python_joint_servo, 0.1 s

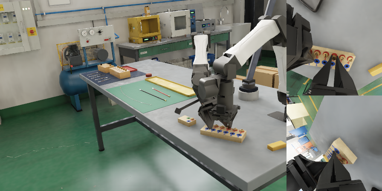R joints 52 41 88 7 64 -105, 398 196 27, 3 76 -65, -20 -63 -75, 0. L joints 7 13 109 58 90 37, 339 239 36, 0 0 -100, -51 86 0, 13. Camera 953 937 493, -34 -88 -32, -91 39 -11
right.servo_j([0.911, 0.710, 1.537, 0.128, 1.113, -1.824])
right.gripper.move(0.000)
left.servo_j([0.118, 0.229, 1.906, 1.007, 1.567, 0.654])
left.gripper.move(0.013)

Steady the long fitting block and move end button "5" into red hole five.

left.servo_j([0.118, 0.233, 1.920, 0.988, 1.566, 0.654])
left.gripper.move(0.003)
